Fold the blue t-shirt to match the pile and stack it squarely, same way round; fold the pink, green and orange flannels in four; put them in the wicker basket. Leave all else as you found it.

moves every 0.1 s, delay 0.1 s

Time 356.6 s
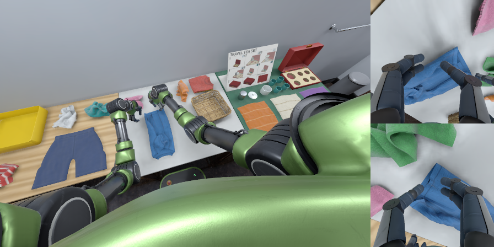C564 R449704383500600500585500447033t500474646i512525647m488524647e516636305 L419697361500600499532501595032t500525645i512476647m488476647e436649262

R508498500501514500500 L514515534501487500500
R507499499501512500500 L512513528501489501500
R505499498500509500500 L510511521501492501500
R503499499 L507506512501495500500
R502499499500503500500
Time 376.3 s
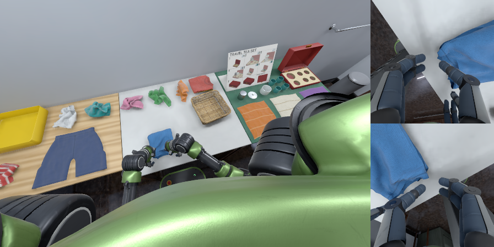C564 R482702295500600495597499474026t500478645i512521646m488521646e571652246 L449702286503600496525503597026t500522646i512479647m488479646e444643185

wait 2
R500500500
L500499500
R499500501 L499499501 B499499500
R498500502 L498499502 B497498501
R498499503 L498500503 B496498501
R498499503 L498500503 B496498501
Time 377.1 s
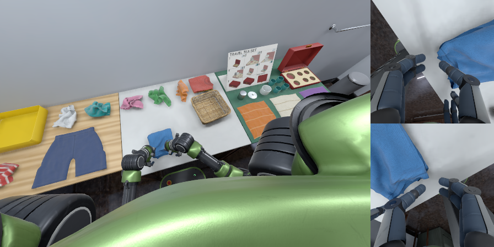C564 R482702296500600495597499474026t500478645i512521646m488521646e570652246 L449702287503600496525503597026t500522646i512479647m488479646e445644186

R497499504 L497500504500501500500 B496498501
R495500505 L495500505 B495497502
R495500506 L495500506 B494496502
R495500506 L495500507 B494496502
R495500507500501500500 L495499508 B493496502
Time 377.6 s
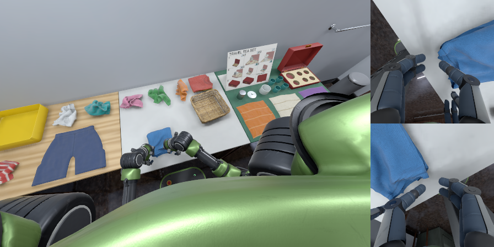C564 R480702298500600495597499474026t500478645i512521646m488521646e568653247 L447702289503600495526504596026t500522646i512479647m488479646e446645188

R494500508 L493499509 B492495502
R492499508 L492499509500501500500 B491495503
R492499508 L492500509 B491495503
R492499509 L492500510 B491494503
R491500511500501500500 L491500511 B490493503
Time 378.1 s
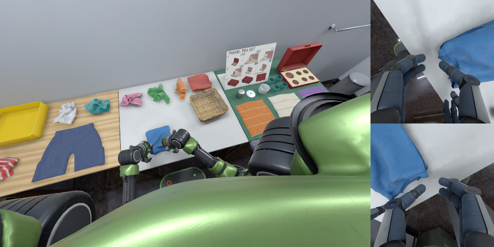C564 R477702302500600495596499473026t500478645i512521646m488521646e564654250 L444702293503600495527504596026t500522646i512479647m488479646e448647193

R492500512 L491499513500501500500 B489493503
R491500512 L491499513 B488493503
R491499511500501500500 L490499513 B488493504
R490499512 L490500513501501501500 B488493504
R489499513501501500500 L489500514 B488493504
